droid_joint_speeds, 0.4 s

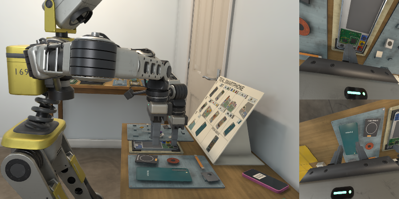R joints 101 57 -106 121 -88 81 -121, 372 -217 127, 0 0 -100, -6 100 0, 40. L joints 88 10 -110 77 -87 69 -111, 470 17 23, 0 0 -100, -5 100 0, 0. Torso joints 398. Base. Camera 308 -992 423, 5 97 -22, 100 -4 5

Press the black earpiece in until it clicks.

[0.00, -0.01, 0.00, -0.01, 0.01, 0.00, -0.01, 0.64, -0.02, -0.03, -0.08, -0.05, 0.03, -0.08, -0.02, 1.00, -0.002, 0.000, 0.000, 0.000]
